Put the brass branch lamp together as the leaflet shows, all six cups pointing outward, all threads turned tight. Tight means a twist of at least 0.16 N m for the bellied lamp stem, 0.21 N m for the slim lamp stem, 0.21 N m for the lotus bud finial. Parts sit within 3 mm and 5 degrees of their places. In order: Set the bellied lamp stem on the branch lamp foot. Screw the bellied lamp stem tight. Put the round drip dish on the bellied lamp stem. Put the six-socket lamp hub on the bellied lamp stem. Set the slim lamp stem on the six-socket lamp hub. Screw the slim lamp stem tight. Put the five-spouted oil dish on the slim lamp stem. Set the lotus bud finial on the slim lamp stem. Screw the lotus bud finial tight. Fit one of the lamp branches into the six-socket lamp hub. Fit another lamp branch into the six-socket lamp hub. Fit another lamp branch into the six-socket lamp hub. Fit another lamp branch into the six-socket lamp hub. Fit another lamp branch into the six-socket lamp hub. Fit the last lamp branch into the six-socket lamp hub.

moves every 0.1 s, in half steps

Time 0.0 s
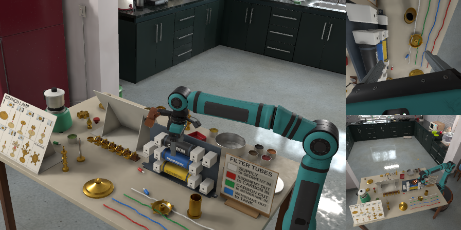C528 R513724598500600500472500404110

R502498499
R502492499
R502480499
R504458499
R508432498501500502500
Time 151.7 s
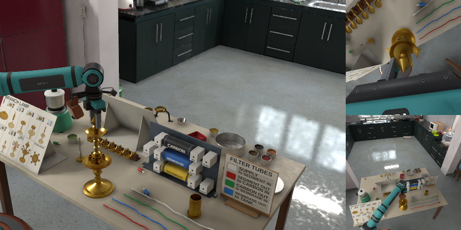C528 R424708612500600500561500421041

hold
R497498500500486500500
R496498499500446500500
R494498498500402500500
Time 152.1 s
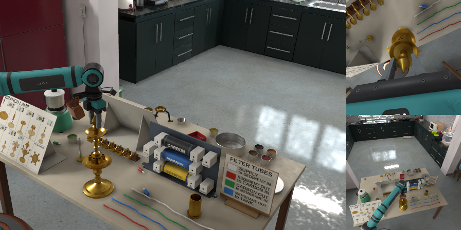C528 R424709612500600500572500431041

R494498497500372500500
R494498499500360500500
R496498500500356500500
R496498501499354498500
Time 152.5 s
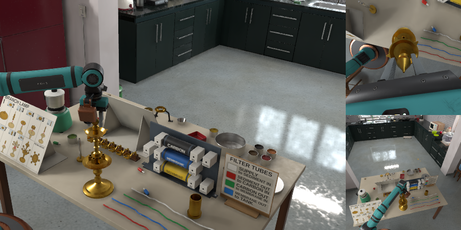C528 R424709612499600500600501499041

R498496500500354498500
R498496500500354498500
R498496499500354500500
R497498501500354500500
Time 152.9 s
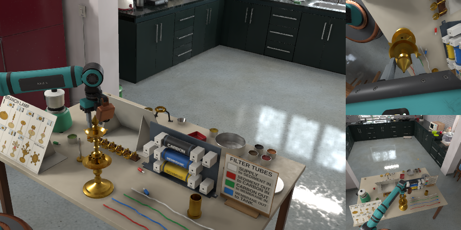C528 R424708612500600500570500572041

R497498500500354500500
R496498501502354499500
R496498500502354499500
R496498499502354499500
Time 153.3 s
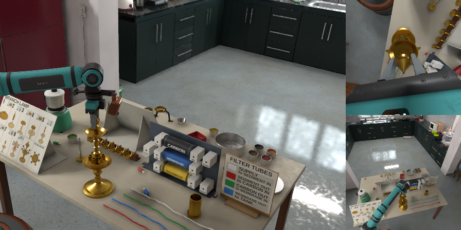C528 R423709612500600500497500600041

R498498500500354500500
R498498500500354500500
R498498499501354498500
R497496501501354498500
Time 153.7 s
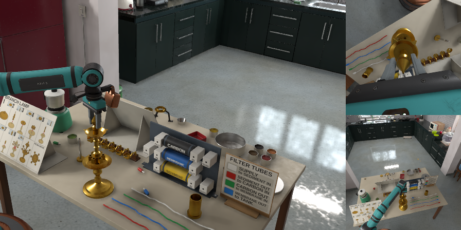C528 R424709612500600500426500567041

R497496500500354500500
R497496500500354500500
R497498499500354500500
R498498500500354500500
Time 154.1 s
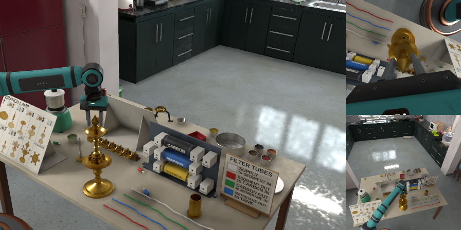C528 R424708612500600500400500493041

R496498500500354500500
R498498502500354500500
R497498501500354500500
R497498501500368500500
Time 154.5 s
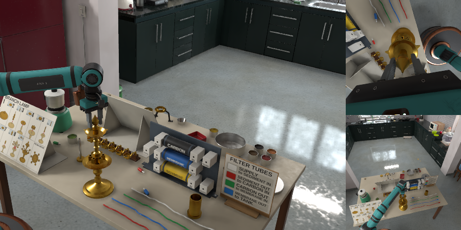C528 R424709612500600500436500423041

R497498500500408500500
R497498499500450500500
hold
R497496499500494500485
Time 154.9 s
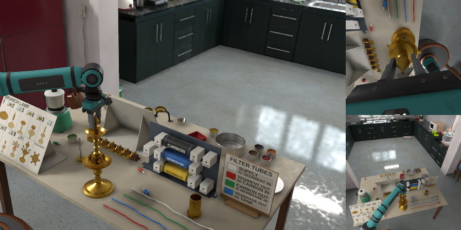C528 R424709612500600501463501407041

hold
hold
hold
hold
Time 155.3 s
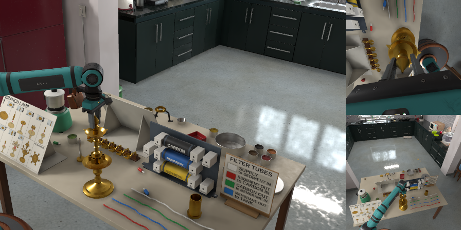C528 R424708612500600501463501407032

hold
hold
hold
R496498500500514500494
R496498500500554500500
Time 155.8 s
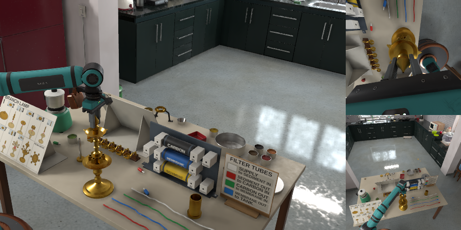C528 R424708612500600501462500408032

R496498500500596500500
R497498499500628500500
R496498498500640500500
R496498499500646500500
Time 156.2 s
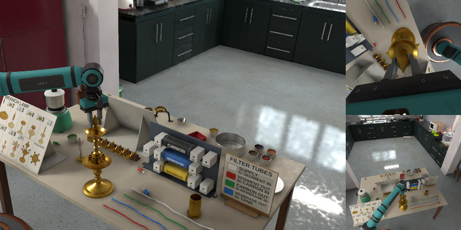C528 R424708612500600501417500444032

R496498499500646500500
R496498498500648500500
R496498499500648500500
R496498498500648502500
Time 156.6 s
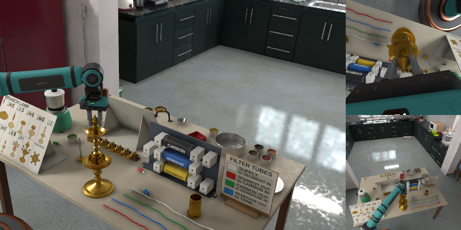C528 R424709612500600500402500521031

R496498499500648502500
R495498498500648500500
R494498499500648500500
R493498499500648500500
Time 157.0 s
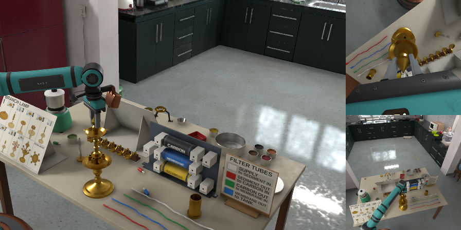C528 R424709612501600500447500585031

R494498499500648500500
R494498500500648500500
R494498499500648502500
R494498500500648502500
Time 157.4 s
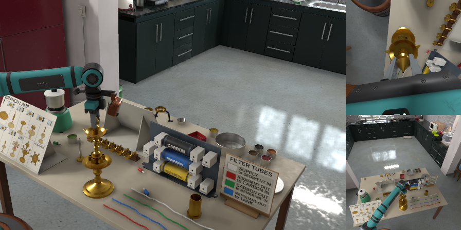C528 R424709612501600500525500597031

R494498500500648502500
R494496501500646500500
R494496499500646500500
R494496500500648500500
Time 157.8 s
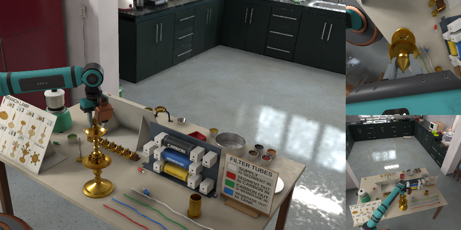C528 R424709612500600500587500550031

R496496500500648500500
R496496501500648500500
R496496500500648500500
R496496500500648500500
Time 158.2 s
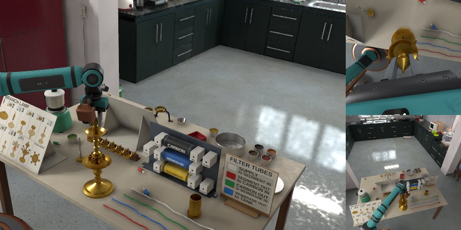C528 R424709612500600500596500471031

R496496501500634500500
R496496500500592500500
R496496501500550500500
hold
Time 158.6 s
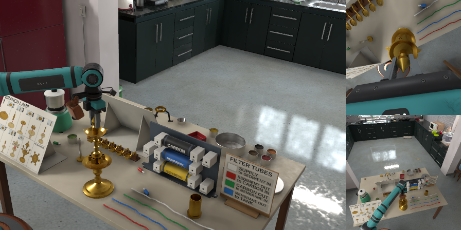C528 R424709612500600500564500423031

hold
hold
R496496499500500500510
hold
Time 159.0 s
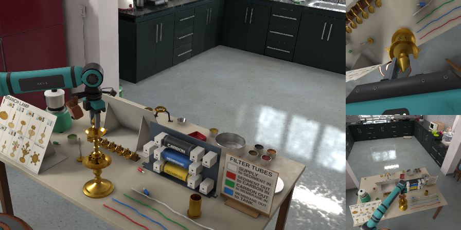C528 R424709612500600500561500421031

hold
hold
R499498502500498500500
R499498502500466500500
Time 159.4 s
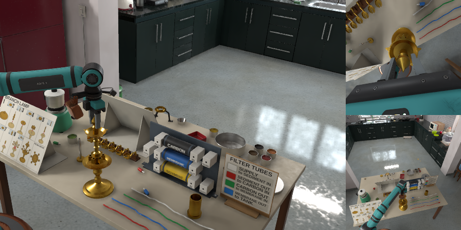C528 R424708612500600500562500422041

R497498500500424500500
R497498500500386500500
R497498500500364500500
R497498499499356498500
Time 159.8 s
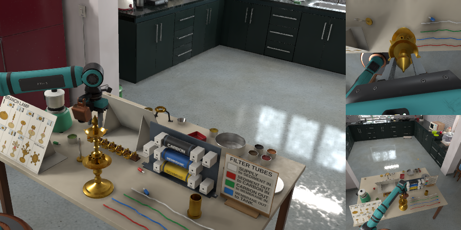C528 R424709612499600500595501470041

R497498499499354498500
R496496501500354498500
R496496500500354500500
R498498502500354500500
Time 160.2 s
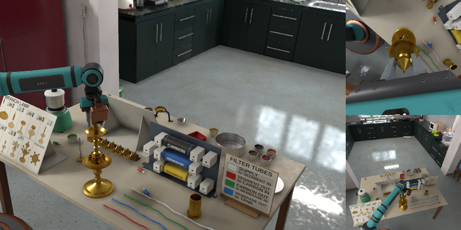C528 R424708612500600500588500548041

R497498501500354500500
R497498501501354498500
R497498500501354499500
R497498499502354499500
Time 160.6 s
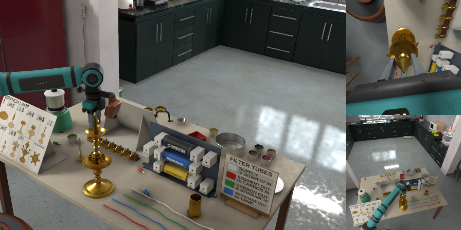C528 R424709612500600500526500597041

R497498499500354500500
R496498501500354500500
R496496500500354500500
R496496501500354500500
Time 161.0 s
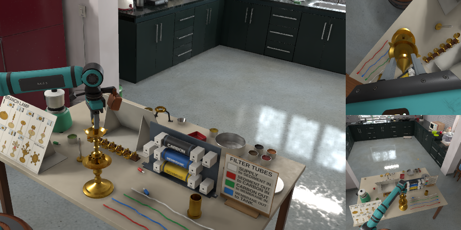C528 R424709612500600500448500586041

R498496499500354500500
R497498500500354500500
R497498500500354500500
R497498499500354500500
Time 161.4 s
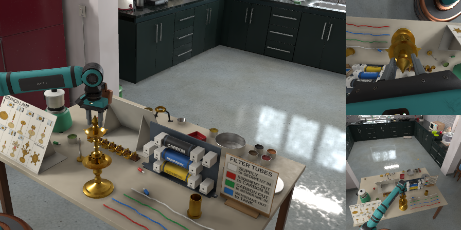C528 R423709612500600500402500522041

R498498501500354500500
R498498500500354500500
R498498500500354500500
R498496499500354500500
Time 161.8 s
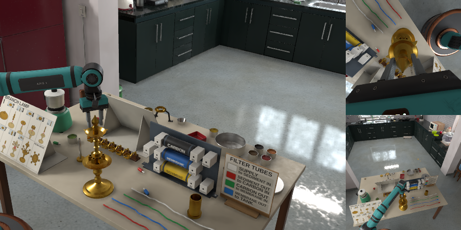C528 R424709612500600500416500445041

R497496501500356500500
R497498500500386500500
R497498500500430500500
hold
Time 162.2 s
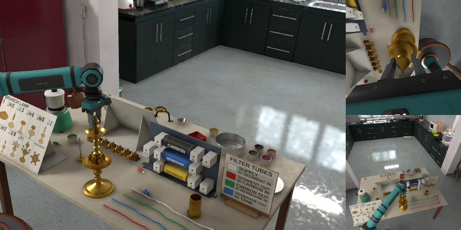C528 R424709612500600500461501408041

R496498500500490500485
R496498502
hold
hold
R496498500500502500500
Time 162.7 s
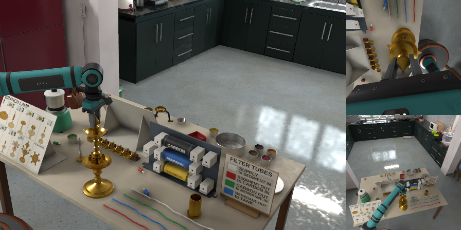C528 R424709612500600500463501407031

R497498499500532500495
R497498499500576500500
R497498499500616500500
R497498499500636500500
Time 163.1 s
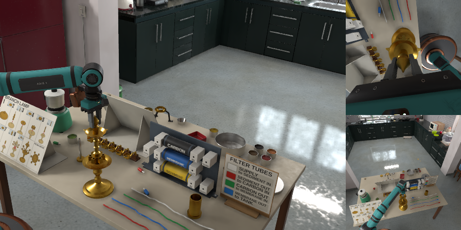C528 R424709612500600500437500423031

R496498498500644500500
R496496499500646500500
R496496498500648500500
R496496499500648500500
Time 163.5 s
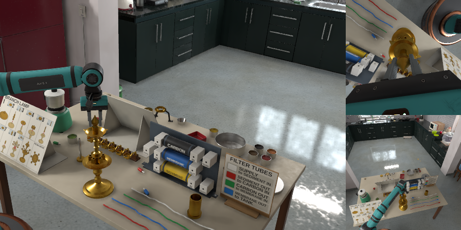C528 R424709612500600500400500490031

R494496497500648500500
R494496499500648500500
R495496497500648500500
R495496498500648500500
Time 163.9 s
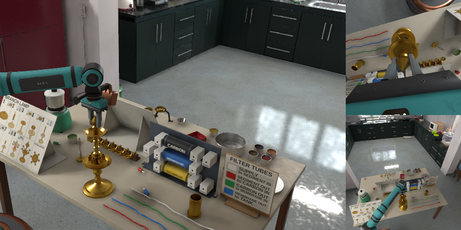C528 R424709612500600500424500565031

R494496500500648500500
R494496498500648500500
R494496499502648501500
R494496498500648500500
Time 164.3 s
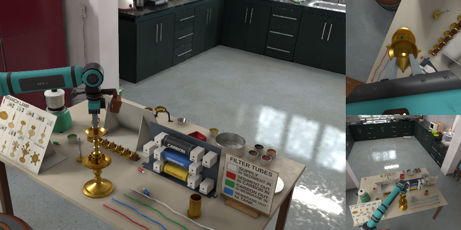C528 R424709612500600500494500600031

R494496500500648500500
R494496501500648500500
R494496500500648500500
R496496500500648500500
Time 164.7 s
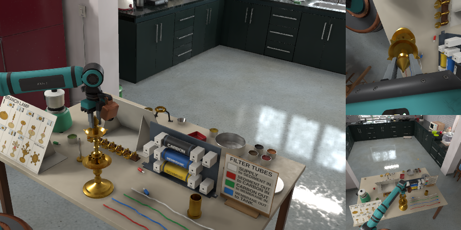C528 R424709612500600500568500573031

R494496500500648500500
R494496501500648500500
R496496500500648500500
R496496501500648500500
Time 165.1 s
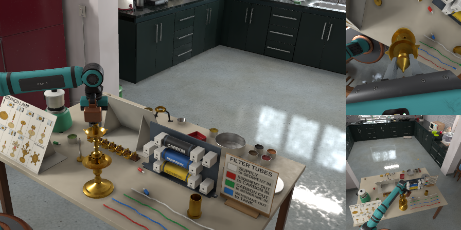C528 R424709612500600500600500502031

R496496500500648500500
R496496501500646500500
R496496500500614500500
R496496501500570500500
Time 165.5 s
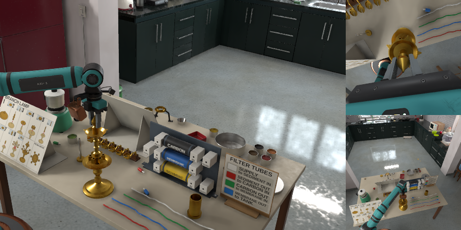C528 R424709612500600500572500431031

R497496500500532500500
hold
hold
hold
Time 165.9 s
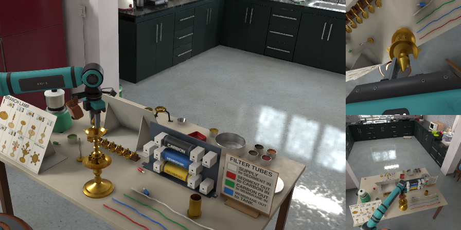C528 R424709612500600500562500421031

hold
hold
hold
R496494499
hold
hold
R497494500500500500510
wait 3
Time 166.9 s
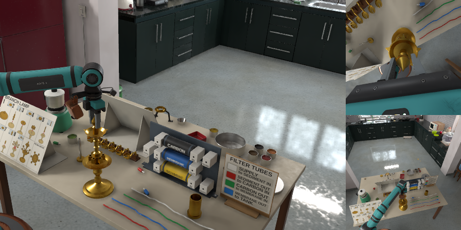C528 R424708612500600500562500421041

R497498500500486500500
R497498500500446500500
R497498500500404500500
R497498500499374499500
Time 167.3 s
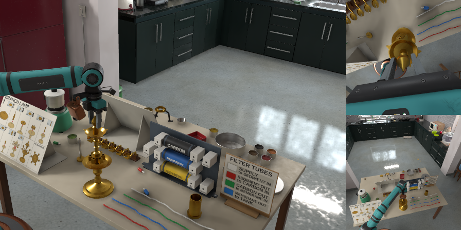C528 R424708612500600500578500437041

R496498501499360498500
R496496500499356498500
R496496501500354500500
R498498500500354500500
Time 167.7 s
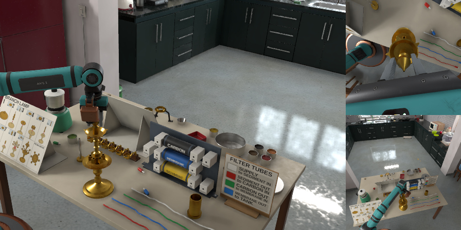C528 R424708612500600500600500510041

R498498500500354500500
R496498499501354498500
R496496500501354498500
R497496500501354498500
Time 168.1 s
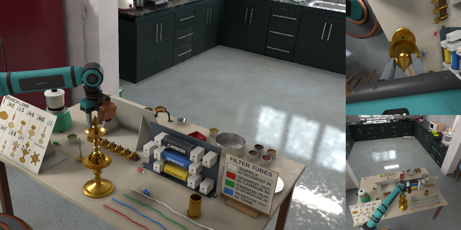C528 R424708612500600500562500578041

R497498500500354500500
R498498501500354500500
R496498501500354500500
R496498500500354500500
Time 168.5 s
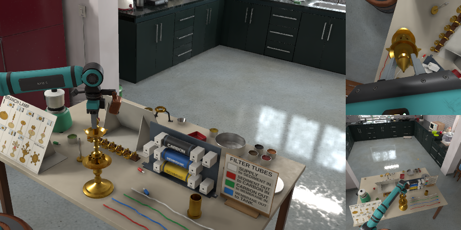C528 R424708612500600500486500599041

R496498499500354500500
R498498499500354500500
R497496501500354500500
R497496500500354500500
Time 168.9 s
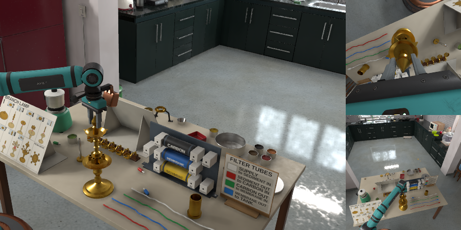C528 R424708612500600500419500559041

R497498500500354500500
R497498499500354500500
R498498500500354500500
R498498500500354500500
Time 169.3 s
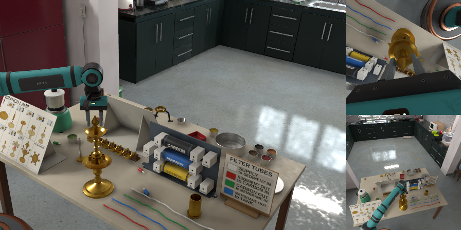C528 R424708612500600500402500482041

R498498502500354500500
R497498501500354500500
R497496501500368500500
R497496500500408500500
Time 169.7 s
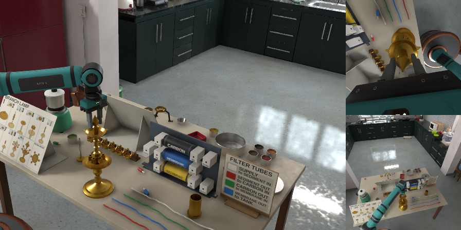C528 R424708612501600500443501417041

R497498499500450500500
hold
R497498499498494501485
hold
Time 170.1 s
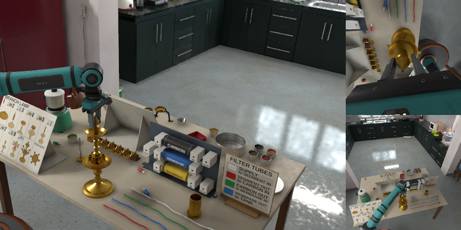C528 R424708612500600500463500407035

hold
hold
R496496500500514500500
R496496500500554500494
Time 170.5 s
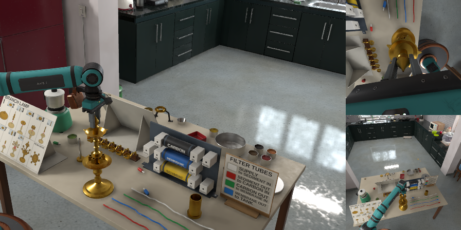C528 R424708612500600500460500408031

R496496500500598500500
R497496499500628500500
R497496499500642500500
R496496499500646500500
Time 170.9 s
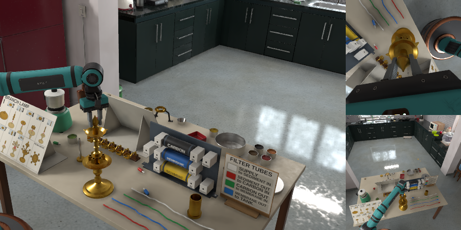C528 R424708612500600500412500452031

R496496499500646500500
R496496498500648500500
R496496499500648500500
R496496498500648500500
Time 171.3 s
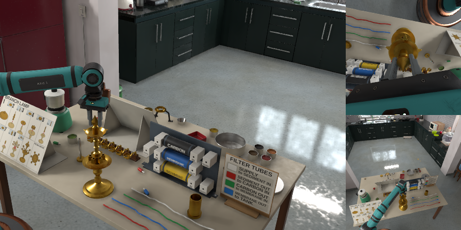C528 R424708612500600500405500530031

R496496499500648500500
R495496498500648500500
R494496499500648500500
R493496499500648500500
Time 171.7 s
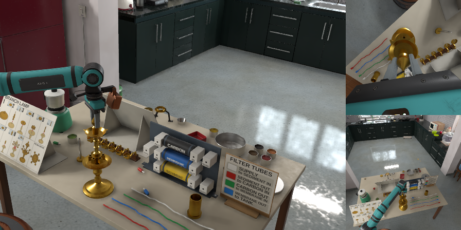C528 R424709612500600500456500590031

R494496499500648500500
R494496500500648500500
R494496499500648500500
R494496500500648500500
